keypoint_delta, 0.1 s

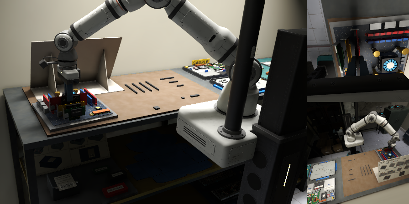R -303 476 1120, -1 100 0, -55 -1 84, 8. Base. Camera 1430, 2 39 92, 100 -6 0

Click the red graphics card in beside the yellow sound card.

R501501500496500507505501494 B500500500
